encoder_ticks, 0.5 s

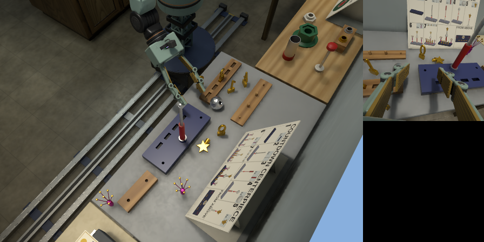R joints 64 50 119 122 48 10, 581 -657 115, 79 -19 -58, -22 -97 1, 83. Torso joints 156. Base. Camera 980 -1179 1077, -32 36 -87, 79 61 -4
2782,2618,3406,3436,2600,2165,83,156,0,0,2048

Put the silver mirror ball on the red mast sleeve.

2763,2645,3419,3347,2611,2149,83,156,0,0,2048
